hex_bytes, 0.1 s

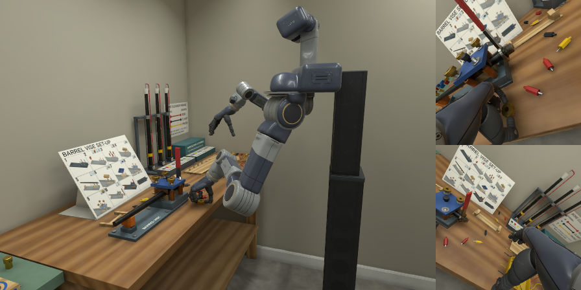R 16 226 1398, 0 100 0, -93 0 37, 96, tips 15 -12 123, 21 106 124, 4 106 125, -13 107 122, -28 104 102. L -82 497 1167, 0 100 0, 98 0 -18, 17, tips 17 -25 107, 18 -69 108, 6 -45 63, -10 -43 56, -22 -42 50. Base. Camera 501, 0 20 98, 100 2 0

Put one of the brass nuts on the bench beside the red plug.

8008008008008008000008008008008008008008008008008008008008008008007FC801778800800800C117FB8278017FA7DD7FA80080782080180F81B7FC800816800800800
